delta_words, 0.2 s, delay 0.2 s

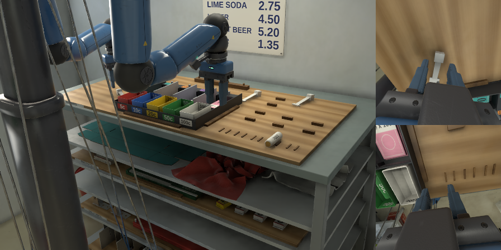R 68 406 1149, -1 100 1, 80 1 -60, 37. L -305 451 1536, 0 100 0, 90 0 44, 40. Base. Camera 514, -2 39 92, 100 5 0

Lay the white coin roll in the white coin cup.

R right 77 down 4 near 61 tipaway 0 L right 0 B500500500
